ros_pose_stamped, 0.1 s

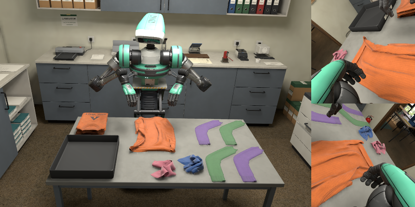R 396 -140 201, -5 -1 -100, 83 56 -5, 56, tips 15 11 125, 21 82 126, 4 82 126, -13 83 122, -28 84 109. L 390 150 205, -5 1 -100, -81 59 4, 56, tips 15 -11 125, 21 -82 126, 4 -82 126, -13 -83 122, -27 -85 110. Base. Camera 2068 -86 1012, -90 6 -44, 5 100 3
right_pose: {position: {x: 0.3956, y: -0.1395, z: 0.2008}, orientation: {x: -0.471, y: -0.882, z: 0.017, w: 0.019}}
right_gripper: {position: 0.0558}
right_thumb: {thumb_x: 0.0146, thumb_y: 0.0114, thumb_z: 0.1247}
right_index: {index_x: 0.0212, index_y: 0.0825, index_z: 0.1257}
right_middle: {middle_x: 0.0039, middle_y: 0.0819, middle_z: 0.1257}
right_ring: {ring_x: -0.0126, ring_y: 0.0825, ring_z: 0.1217}
right_little: {little_x: -0.0278, little_y: 0.0843, little_z: 0.1093}
left_pose: {position: {x: 0.3900, y: 0.1499, z: 0.2047}, orientation: {x: 0.454, y: -0.891, z: -0.014, w: 0.018}}
left_gripper: {position: 0.0560}
left_thumb: {thumb_x: 0.0147, thumb_y: -0.0113, thumb_z: 0.1249}
left_index: {index_x: 0.0208, index_y: -0.0822, index_z: 0.1259}
left_middle: {middle_x: 0.0036, middle_y: -0.0823, middle_z: 0.1256}
left_ring: {ring_x: -0.0127, ring_y: -0.0828, ring_z: 0.1215}
left_little: {little_x: -0.0275, little_y: -0.0847, little_z: 0.1096}
base: {forward: 0.0000, left: 0.0000, turn_left: 0.000}

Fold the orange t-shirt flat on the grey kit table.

right_pose: {position: {x: 0.3861, y: -0.1367, z: 0.1897}, orientation: {x: -0.420, y: -0.908, z: 0.000, w: 0.016}}
right_gripper: {position: 0.0528}
right_thumb: {thumb_x: 0.0151, thumb_y: 0.0137, thumb_z: 0.1242}
right_index: {index_x: 0.0212, index_y: 0.0811, index_z: 0.1252}
right_middle: {middle_x: 0.0039, middle_y: 0.0806, middle_z: 0.1252}
right_ring: {ring_x: -0.0125, ring_y: 0.0826, ring_z: 0.1217}
right_little: {little_x: -0.0278, little_y: 0.0839, little_z: 0.1093}
left_pose: {position: {x: 0.3775, y: 0.1474, z: 0.1937}, orientation: {x: 0.393, y: -0.920, z: 0.003, w: 0.018}}
left_gripper: {position: 0.0546}
left_thumb: {thumb_x: 0.0152, thumb_y: -0.0132, thumb_z: 0.1244}
left_index: {index_x: 0.0207, index_y: -0.0820, index_z: 0.1259}
left_middle: {middle_x: 0.0036, middle_y: -0.0808, middle_z: 0.1251}
left_ring: {ring_x: -0.0127, ring_y: -0.0818, ring_z: 0.1215}
left_little: {little_x: -0.0274, little_y: -0.0848, little_z: 0.1096}
base: {forward: 0.0002, left: 0.0000, turn_left: 0.000}
